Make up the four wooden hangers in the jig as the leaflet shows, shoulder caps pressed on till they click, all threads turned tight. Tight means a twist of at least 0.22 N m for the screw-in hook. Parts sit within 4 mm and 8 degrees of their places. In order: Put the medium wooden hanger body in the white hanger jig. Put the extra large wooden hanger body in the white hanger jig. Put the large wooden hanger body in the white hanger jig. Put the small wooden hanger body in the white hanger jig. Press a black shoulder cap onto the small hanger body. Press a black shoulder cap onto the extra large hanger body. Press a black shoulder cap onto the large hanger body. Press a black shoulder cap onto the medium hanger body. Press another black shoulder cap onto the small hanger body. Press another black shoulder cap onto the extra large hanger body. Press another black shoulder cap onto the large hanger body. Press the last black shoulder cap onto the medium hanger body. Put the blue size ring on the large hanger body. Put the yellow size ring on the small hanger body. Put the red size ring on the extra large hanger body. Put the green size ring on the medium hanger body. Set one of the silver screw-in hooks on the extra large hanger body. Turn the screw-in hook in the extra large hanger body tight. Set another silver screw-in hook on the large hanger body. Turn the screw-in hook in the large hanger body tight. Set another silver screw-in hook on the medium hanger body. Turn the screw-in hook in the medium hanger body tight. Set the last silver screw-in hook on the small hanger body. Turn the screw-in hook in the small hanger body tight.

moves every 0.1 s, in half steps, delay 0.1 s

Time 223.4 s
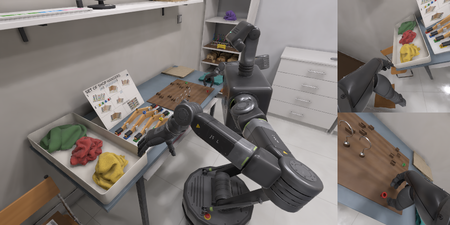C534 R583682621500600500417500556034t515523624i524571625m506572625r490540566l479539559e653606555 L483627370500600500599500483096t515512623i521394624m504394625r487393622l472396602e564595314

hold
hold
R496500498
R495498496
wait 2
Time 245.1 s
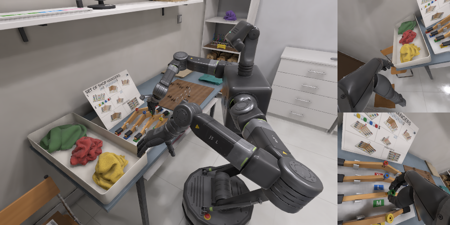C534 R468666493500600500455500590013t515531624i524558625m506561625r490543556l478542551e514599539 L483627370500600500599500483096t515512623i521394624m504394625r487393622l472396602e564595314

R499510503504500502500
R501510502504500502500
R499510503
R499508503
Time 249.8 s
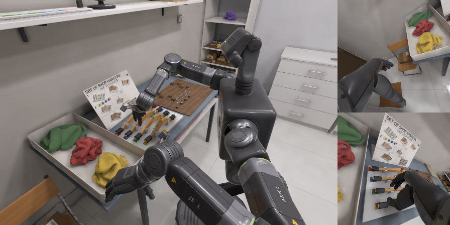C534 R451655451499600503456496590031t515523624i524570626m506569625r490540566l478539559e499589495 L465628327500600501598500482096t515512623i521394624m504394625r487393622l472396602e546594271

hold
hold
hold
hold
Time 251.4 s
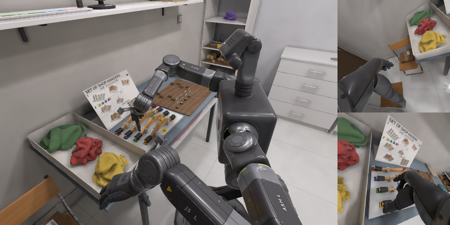C534 R450655448498600503457497590061t515495625i518598626m506544585r490540566l478539559e497589491 L463627323500600500598500482096t515512623i521394624m504394625r487393622l472396602e544594266

Rm500500496
Rm500500498
hold
R501488502t499505501i499494501e502490499
R502470503t499511501i499489501e507462495
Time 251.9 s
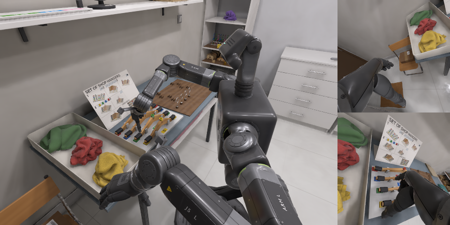C534 R450655448498600503457497590071t515488623i516604624m506543574r490540566l478539559e497589491 L463627323500600500598500482096t515512623i521394624m504394625r487393622l472396602e544594266

R513470523498496501500t500512501i500488501e517456517
R532488553498492504500t500511499i500492499
R549510581498490504500t500510493i500492490
R552514593496488505500t500512486i500490485
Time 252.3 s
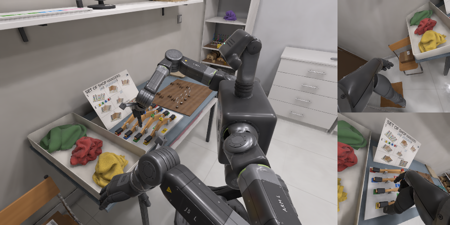C534 R452651452497600503454497589051t515501624i515590626m506543574r490540566l478539559e502583496 L463628323500600501598500482096t515512623i521394624m504394625r487393622l472396602e544595266

R554518596495486503500t501511484i501490484e577506597
R555516593495486503500t501510489i501490491e586512593
R555516593498486504500t501512494i501490496e596528594
R555516593498488504500t501510498i501491499e609530587
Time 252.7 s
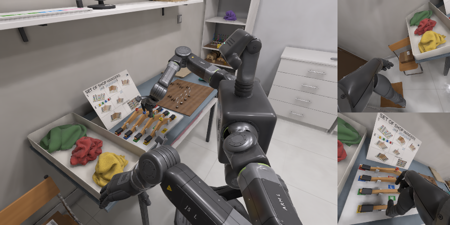C534 R463654472494600499446498584029t516516608i516576609m506543574r490540566l478539559e517584517 L463627324500600500598500482096t515512623i521394624m504394625r487393622l472396602e544594266

R554518596497488502500t501510500i501492500e621530580
R553516595495488503500t501506500e632532567
R554518596496486505500t501504500i501495500e644538556
R554518596496486505500t500499500i500499500
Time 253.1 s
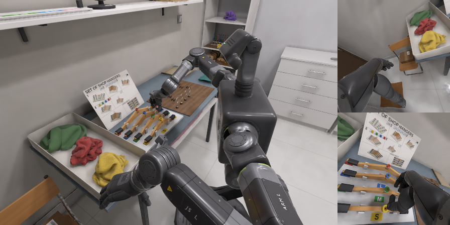C534 R474658491492600496439498579012t517528607i517566608m506543574r490540566l478539559e542591533 L463627323500600500598500482096t515512623i521394624m504394625r487393622l472396602e544594266

R553516595495488503500t500498499i501495498m500500499r500500499l501500499
R553516595495488503500t500498500i500499500m500501500r501500500l501500500
R552518596497486502500t500501500r501500500
R552518596498486504500t500505499i500497499m500500499r500500499l500500499
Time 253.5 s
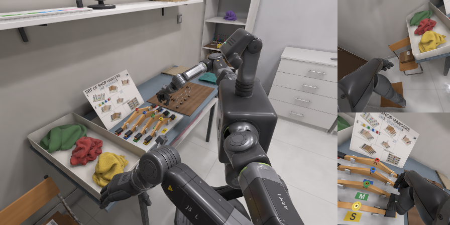C534 R486662511489599491431499573010t518528606i518562607m506543574r490540566l479539559e574601539 L464627324500600500598500482096t515512623i521394624m504394625r487393622l472396602e545594266

R552518593496488505500t500502500i499500500m500500501r499500500l500500501e620550470
R552516593495488503500t500502499i500498499m500500501l500500501e601542467
R552516596495486503500t500500501i500502501e585532465
R552518596497486502500e566520469
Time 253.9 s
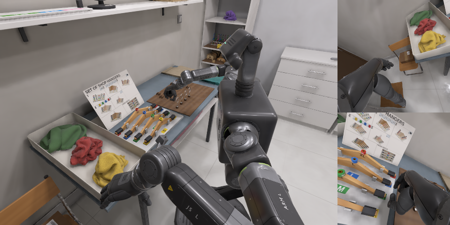C534 R497666530488598487425499566007t518531606i518562607m506544574r490540566l479539560e599611534 L464627324500600500598500482096t515512623i521394624m504394625r487393622l472396602e544594266

R550518590497488502500e548516474
R542514578497490502500e534508482
R533512562498490501500e521504488
R525506546498492501500e510504493
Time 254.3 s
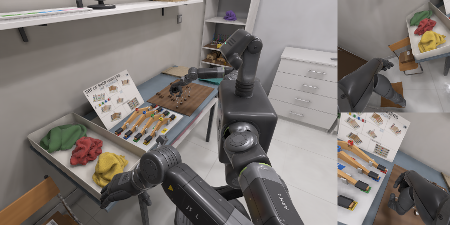C534 R507669548487598482419500559008t518531607i518563608m506544575r490540566l479539560e610615529 L464627324500600500598500482096t515512623i521394624m504394625r487393622l472396602e544594266

R512504528
hold
hold
R499498498
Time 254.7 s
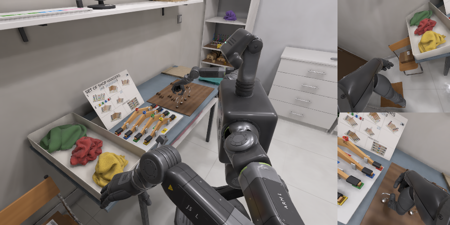C534 R511670555487597481417500556008t518531607i518563608m506544575r490540566l479539560e611615528 L464627324500600500598500482096t515512623i521394624m504394625r487393622l472396602e544594266

hold
R500502500
R500522500
R502538499t500503500i500497500
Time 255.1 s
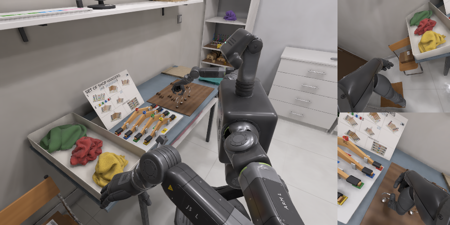C534 R511671555487597481417500556008t518531607i518563608m506544575r490540566l479539560e611615528 L464627324500600500598500482096t515512623i521394624m504394625r487393622l472396602e544594266

R502534499t500505500i500495500
R500520500i500495500
Ri501495500
R497502499i501495500
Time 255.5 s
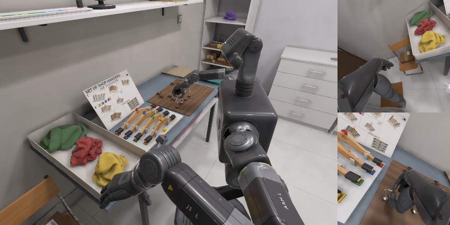C534 R511677555487597481417500556001t518535607i518558608m506544575r490540566l479539560e611615528 L464627324500600500598500482096t515512623i521394624m504394625r487393622l472396602e544594266

Rt500501500i501495500
Rt500502499i500495499
Rt500503499
Rt500504500
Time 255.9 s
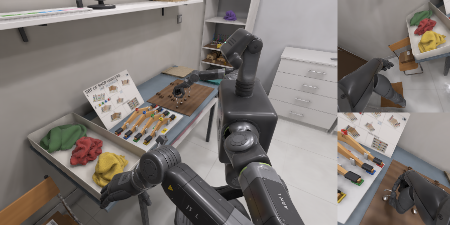C534 R511677555487597481417500556000t518537607i519552608m506544575r490540566l479539560e611615528 L464627324500600500598500482096t515512623i521394624m504394625r487393622l472396602e544594266

Rt500500499
Rt501502498i501496498m500500498r500500498l500500498
Rt500503497i501495497m500500497r500500497
Rm500500497l501500497
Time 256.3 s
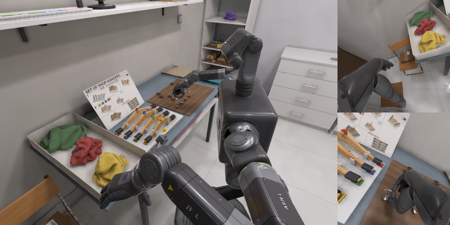C534 R511677555487597481417500556000t518537606i519552608m507544573r490540565l479539559e611615528 L464627324500600500598500482096t515512623i521394624m504394625r487393622l472396602e544594266

R497498499t500505498i501495497m500500497r500500497
R496498498m500500497r500500497l501501498
R495498496m500500497l500500498
Rm500500497r500500497l500500498
hold
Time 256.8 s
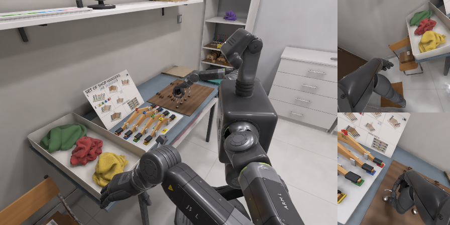C534 R511677555487597481417500556000t518538606i519552608m507544569r490540561l479540555e611614528 L464627324500600500598500482096t515512623i521394624m504394625r487393622l472396602e544594266

Rm500500497r500501497l500501498
hold
R498488501m500500497r500501498l500501498
R498470501e505504497
R480460489499494498500e489504505
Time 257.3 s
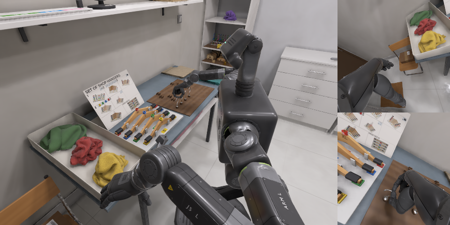C534 R511676555487597481417500556000t518538606i519552608m507544565r490541558l478541553e611614528 L464627324500600500598500482096t515512623i521394624m504394625r487393622l472396602e544594266

R448464470499484498500m500501499r500501499l500501499
R422468457502478499500
R413470451500476500500
R410470448500474500500t500504498r499501499
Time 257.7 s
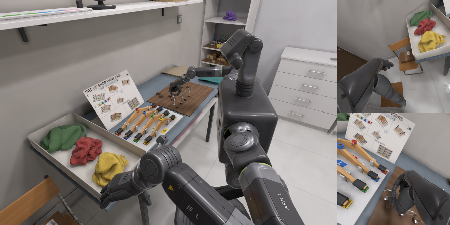C534 R502669550489597480412500548000t518538606i519552608m507545563r490542557l478542551e604613532 L464627324500600500598500482096t515512623i521394624m504394625r487393622l472396602e544594266

R410470448500474500500
R409470449500474500500
R409468449500472500500
R411470449500474500500
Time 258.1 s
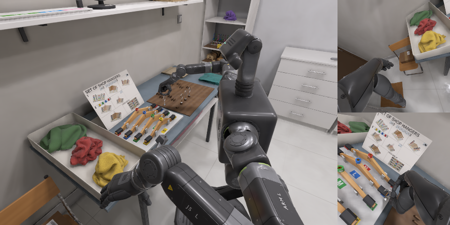C534 R483663539494597479405500530000t518538606i519552608m507545563r490542556l478542551e587606538 L464627324500600500598500482096t515512623i521394624m504394625r487393622l472396602e544594266

R409468449500474500500
R409468449500474500500e403466501
R410468448501474502500e403466494
R410468448499474503500e403468487
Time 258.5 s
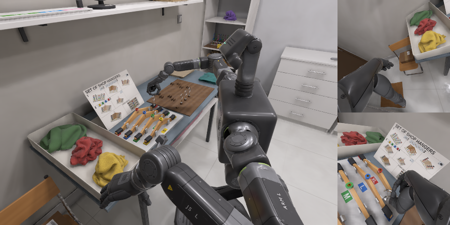C534 R465657528499597478401501511000t518538606i519552608m507545563r489542556l478542551e567599539 L464627324500600500598500482096t515512623i521394624m504394625r487393622l472396602e544594266

R410468448498474501500e402474478
R415470451500476500500
R424474457500478500500
R443484467501482502500
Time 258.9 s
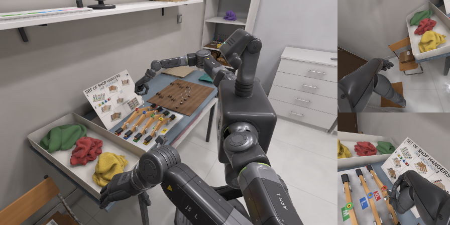C534 R447651517502597477400501493000t518538606i519552608m507545563r489542556l478542551e547594535 L464627324500600500598500482096t515512623i521394624m504394625r487393622l472396602e544594266

R466500479501488502500
R487506492
R497504499
R500498500498500501500
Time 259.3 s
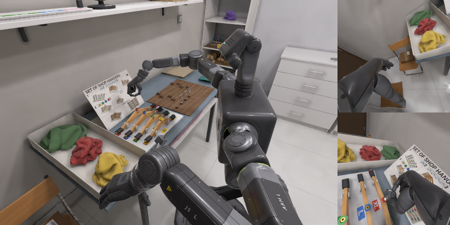C534 R438650512504597478401501483000t518538606i519552608m507545563r489542556l478542551e537594531 L463627323500600500598500482096t515512623i521394624m504394625r487393622l472396602e544594266

hold
hold
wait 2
R503498501
R504498502
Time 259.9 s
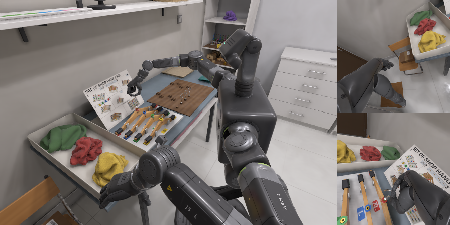C534 R438650512504597477401500483000t518538606i519552608m507545563r489542556l478542551e537594531 L463627324500600500598500482096t515512623i521394624m504394625r487393622l472396602e544594266

hold
hold
hold
R502500499
R503506501498500504500
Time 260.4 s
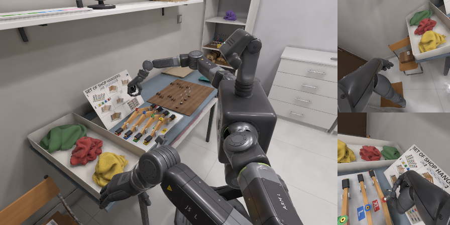C534 R438650513504597477401500483000t518538606i519552608m507545563r489542556l478542551e537594532 L463627324500600500598500482096t515512623i521394624m504394625r487393622l472396602e544594266

R501510502
R501508502
R500506500498500501500
R502506499
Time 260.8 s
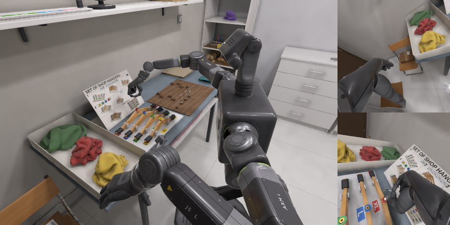C534 R438652513502597476401498483000t518538606i519552608m507545563r489542556l478542551e538596532 L463627324500600500598500482096t515512623i521394624m504394625r487393622l472396602e544594266

R500508500
R500506500
R500506500
R502506499
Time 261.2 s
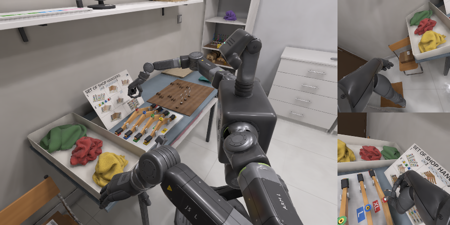C534 R438653513502597476401498483000t518538606i519552608m507545563r489542556l478542551e538597532 L463627324500600500598500482096t515512623i521394624m504394625r487393622l472396602e544594266

R502506499
R500498500
R500496500
hold
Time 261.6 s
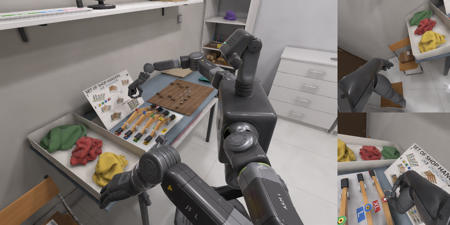C534 R439654513502597476401498483000t518537606i519551608m507545563r489542556l478542551e538597532 L464627324500600500598500482096t515512623i521394624m504394625r487393622l472396602e544594266

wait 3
Rt500502499i500497498
Rt500500499i500499500
Rt500499500i500501500
Rt500498500i500502500
Rt500497500i500503500
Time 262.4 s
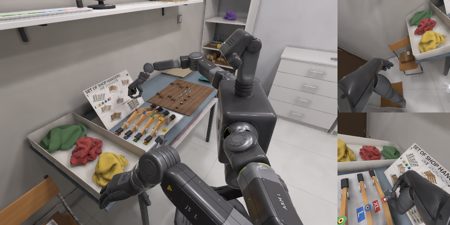C534 R438654513502597476401498483000t517537606i519551608m507545563r489542556l478542551e538597532 L463627324500600500598500482096t515512623i521394624m504394625r487393622l472396602e544594266

Rt500495501i499507500m500499502r500499502l500499501
Rt500491501i499512500m500499506r500499504l501498503
Rt500494500l501498506
Rt500498500m500500506r500499506l500499504
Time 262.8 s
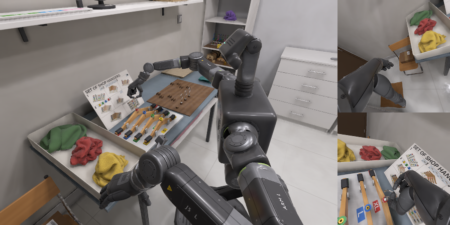C534 R438653513502597476401498483006t517531607i518559608m507544566r490541558l478541552e538597532 L463627324500600500598500482096t515512623i521394624m504394625r487393622l472396602e544594266

Ri499501500m499500505l500500502
R502504499507504500500m499500504r500499505l500500502
R502510496520510501500m500500503r500500502
R504512495530512501500r500500502
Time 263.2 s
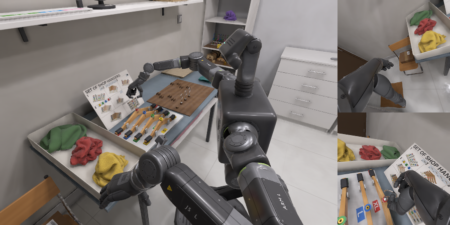C534 R438654513502597478401498484010t517529607i517565608m506544573r490540564l478540557e538596532 L463627324500600500598500482096t515512623i521394624m504394625r487393622l472396602e544594266

R504512495534514501500m500500501l501500501
R502510496527510501500l501500501
hold
R500500500503502501500l500499501
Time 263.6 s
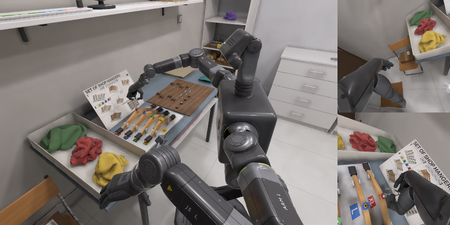C534 R439657513500600498400500493010t517529607i517565608m506544574r490540566l478540559e538591531 L464627323500600500598500482096t515512623i521394624m504394625r487393622l472396602e544594266

hold
hold
R503500501500528500500e497498499
R503500501500556500500e494508499 Le500500500
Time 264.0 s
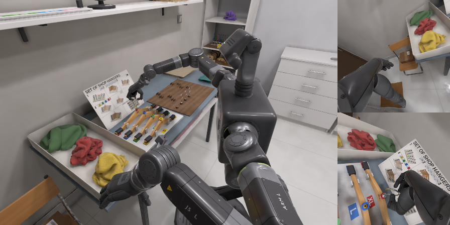C534 R439657513500600500400500494010t517529607i517565608m506544574r490540566l478539560e537591531 L463627324500600500598500482096t515512623i521394624m504394625r487393622l472396602e544594266

R503498501500572500500e488516496
R501498502500582500500
R503500501500594500500
R502500499500602500500e438488463
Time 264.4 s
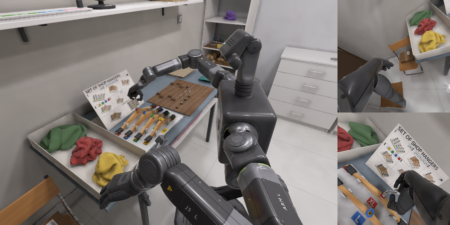C534 R439657513500600500408500540010t517529607i517565608m506544574r490540566l478539560e535593530 L464627324500600500598500482096t515512623i521394624m504394625r487393622l472396602e544595266

R502500499502608499500
R502500499502610499500e416492439
R502502496500612500500
R503500498499612498500
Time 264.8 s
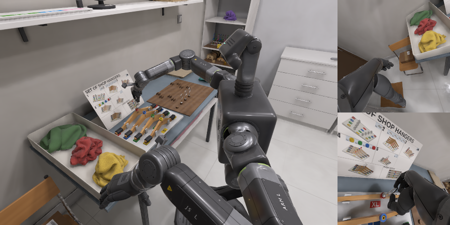C534 R440657513499600500461500592010t517529607i517565608m506544574r490540566l478539560e521591521 L463627323500600500598500482096t515512623i521394624m504394625r487393622l472396602e544594266

R503500498499612498500t501500499e422518423
R502502496501610497500
R502502496501606497500t501501499i500500499
R503502498499558498500t501501500
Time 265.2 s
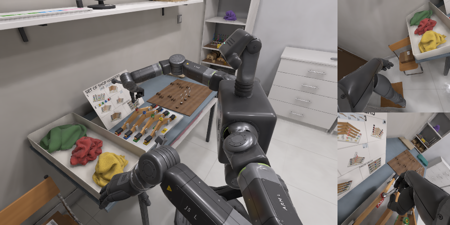C534 R440657512499600500539500592010t517529606i517565608m506544574r490540566l478539560e505594506 L463627323500600500598500482096t515512623i521394624m504394625r487393622l472396602e544594266

R503500501500480500500
R505488504500430500500t501500500e539466553
R505466504500432500500
R504456502498440501500
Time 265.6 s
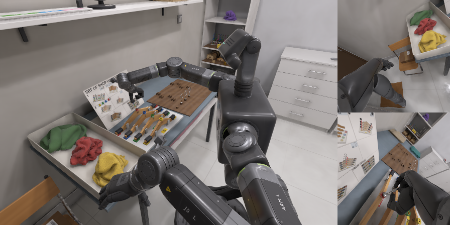C534 R440656512500600501535499594010t518530606i518565607m506544574r490540566l478539560e507592508 L463627323500600500598500482096t515512623i521394624m504394625r487393622l472396602e544594266

R499472503500422500500i500500501
R498490504500398500500
R501498504500388500500
R501498504498386501500
